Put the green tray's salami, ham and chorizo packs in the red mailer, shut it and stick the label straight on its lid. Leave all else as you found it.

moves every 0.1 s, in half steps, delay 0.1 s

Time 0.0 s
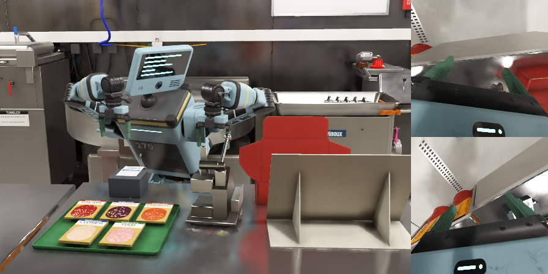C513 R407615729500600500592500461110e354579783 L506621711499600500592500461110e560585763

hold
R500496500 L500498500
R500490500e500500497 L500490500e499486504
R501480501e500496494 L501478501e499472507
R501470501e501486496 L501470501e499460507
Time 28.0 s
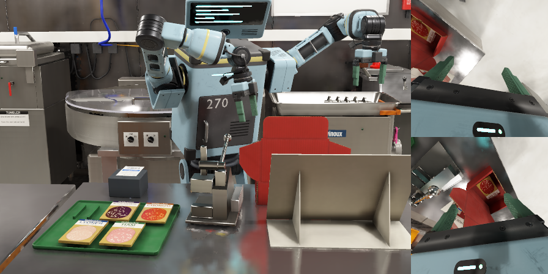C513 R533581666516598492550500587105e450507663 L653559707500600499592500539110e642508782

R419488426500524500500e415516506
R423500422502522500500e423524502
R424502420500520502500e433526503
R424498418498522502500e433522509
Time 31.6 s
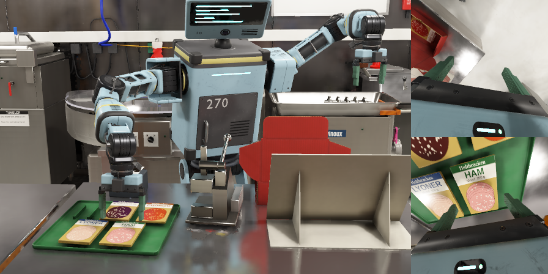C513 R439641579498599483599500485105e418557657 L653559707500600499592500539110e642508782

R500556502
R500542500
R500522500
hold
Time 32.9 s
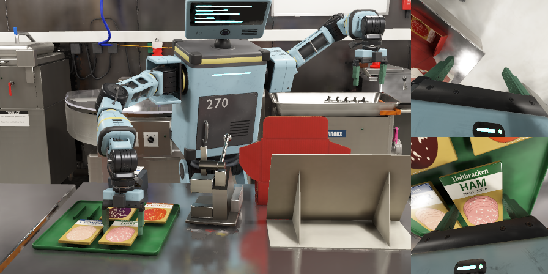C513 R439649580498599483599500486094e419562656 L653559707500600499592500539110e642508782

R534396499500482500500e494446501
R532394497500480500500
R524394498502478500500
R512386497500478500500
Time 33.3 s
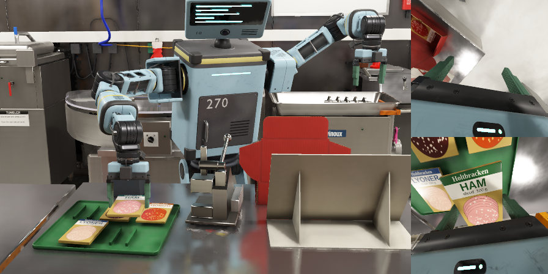C513 R446624579500598483600500499094e416550658 L654559707500600499592500539110e642508782

R504386500500480500500
R502390502500480500500e497460508
R508390505500478500500e501456506
R521396516500476500500e499460508
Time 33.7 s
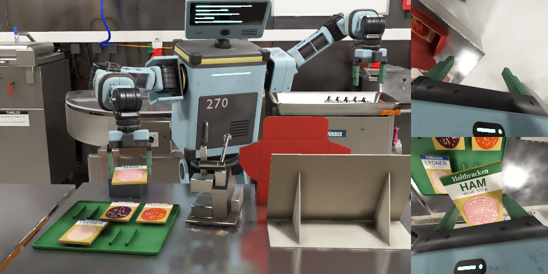C513 R447599579503598483599500515094e415541660 L653559707500600499592500539110e642508782

R533408533502474500500e495466512
R553426553500472500500
R568452569500474500500
R575480576500476500500
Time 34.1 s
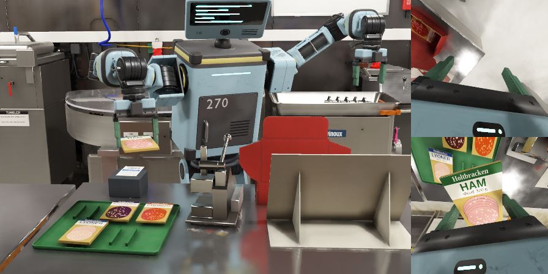C513 R456582588506598483594500535094e412535663 L653559707500600499592500539110e642508782

R579492578502478500500
R580498580502478498500e495492506
R580500582502480498500e502484504
R580502582500480498500
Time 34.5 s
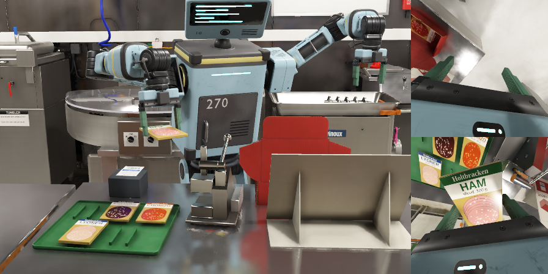C513 R472580605509598485587500550094e411533665 L653559707500600499592500539110e642508782

R582500583500478500500
R580500582502478500500
R578500580502480500500e527482489
R580500580500480498500e533480487
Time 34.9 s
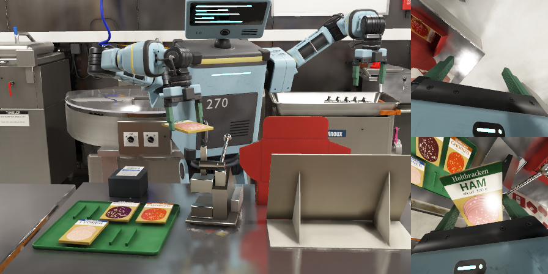C513 R487580620510598486579500561094e413532664 L653559707500600499592500539110e642508782

R580500580500480498500e542476486
R580498582502478498500e550474485
R580500582502478500500e558476482
R578500580500480500500e558476484
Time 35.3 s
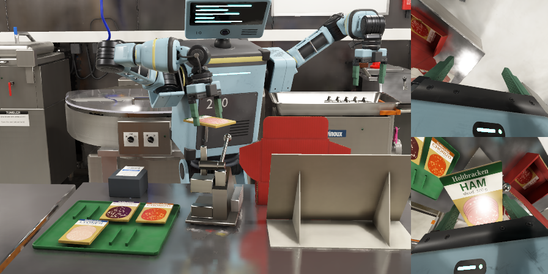C513 R505580638513598488569500573094e422526661 L653559707500600499592500539110e642508782

R580500580500478498500e570476485
R578496580500478498500e571474489
R578502580500478500500e579476490
R581508574500478500500e587482491
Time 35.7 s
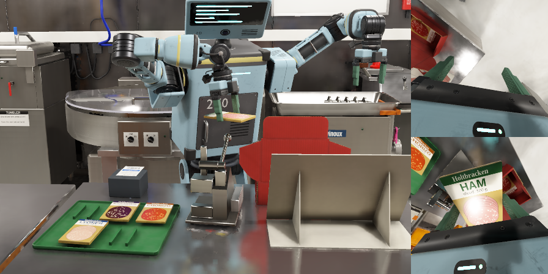C513 R524580657514598490555500584094e441520657 L653559707500600499592500539110e642508782

R586520565502478500500e594494489
R588538549502478498500e598510490
R589554533500478498500e596522489
R585568518500478498500e591534491
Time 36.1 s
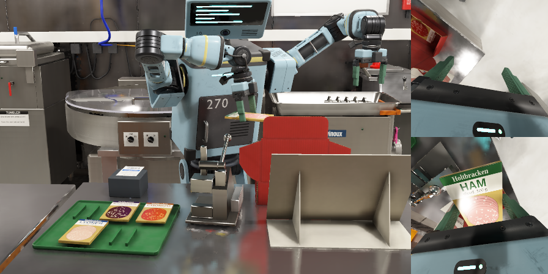C513 R543586670516599494540500592094e462521655 L653559707500600499592500539110e642508782

R580578508500478498500e585546492
R578578500498478498500e579550496
R577582498498478500500e578556500
R567588491500480500500e568562501
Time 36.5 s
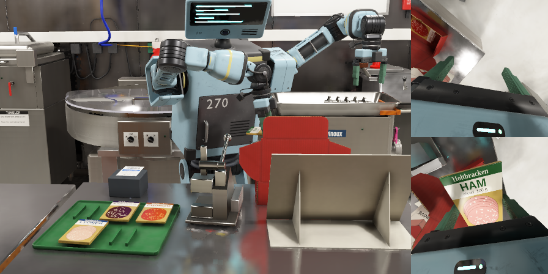C513 R560602672517599496524500597094e480531654 L653559707500600499592500539110e642508782

R558592482498480498500e556566502
R545598472498478498500e542570500
R533594469498480498500e532570501
R518560478500488500500e516544502
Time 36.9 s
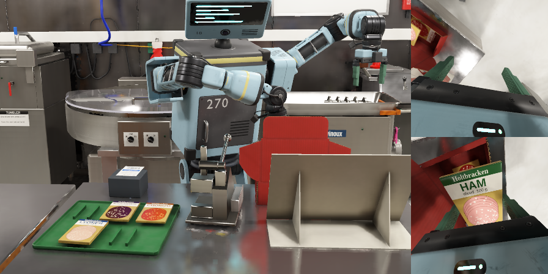C513 R571620670517599499511499599094e489542654 L654559707500600499592500539110e642508782

hold
R498502496498500500500
hold
hold
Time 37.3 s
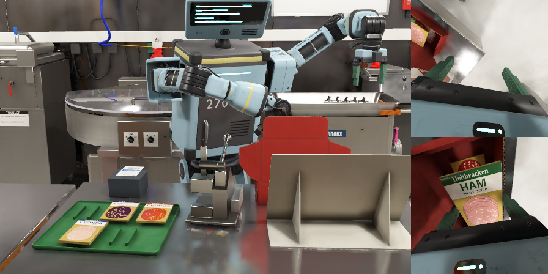C513 R573627667517598499505500600094e492548655 L653559707500600499592500539110e642508782

hold
hold
R500500498
hold
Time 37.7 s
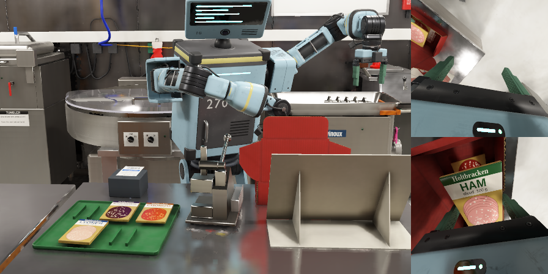C513 R573627667517598499505500600094e492548655 L653559707500600499592500539110e642508782

hold
hold
R513526489
R524554480
R522570484
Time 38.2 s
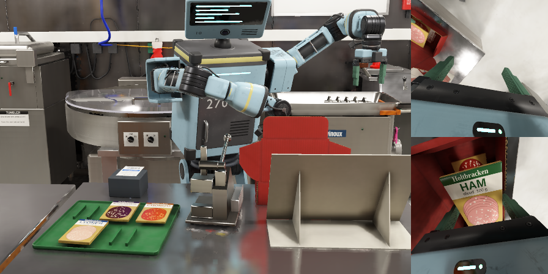C513 R574629666517598499505500600094e492549655 L653559707500600499592500539110e642508782

R513566489
R505564494e513538507
R502560498e511532507
R500546500e507526507
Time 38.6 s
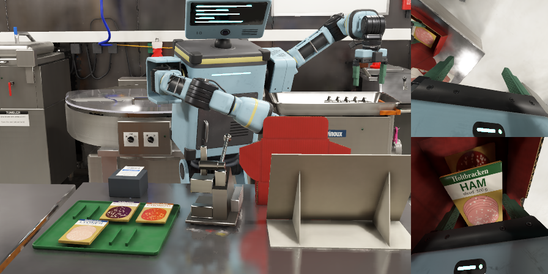C513 R578646663517598499505500600094e498562657 L653559707500600499592500539110e642508782

R500532500e504520504
R500514500
hold
hold
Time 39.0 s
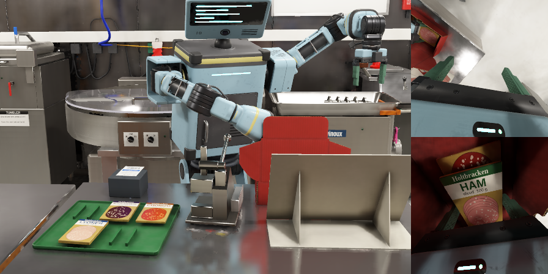C513 R578652663517598499505500600094e498564658 L653559707500600499592500539110e642508782

hold
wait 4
R500500502
hold
hold
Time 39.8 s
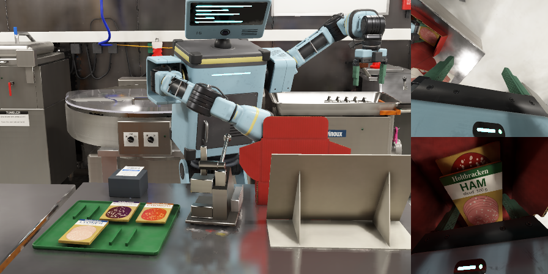C513 R578652663517598499505500600094e498564658 L653559707500600499592500539110e642508782

hold
R500500500500500500511
hold
hold
hold
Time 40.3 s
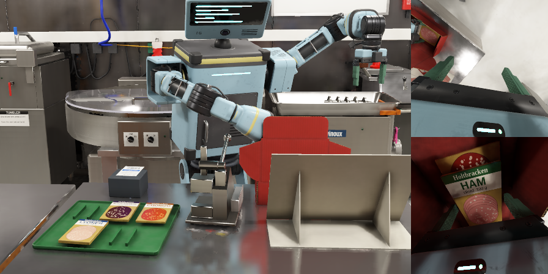C513 R578652663518598499505500600105e498564658 L653559707500600499592500539110e642508782

R500474500
R500430500
R496398500e481434488
R489394505500498500500e477430490
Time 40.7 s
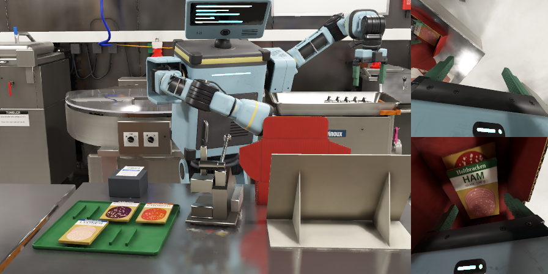C513 R577639663518598499506500600105e496556656 L653559707500600499592500539110e642508782

R468414519502490500500e461438484
R434452538502478500500
R409482547500472500500
R399490546500470500500
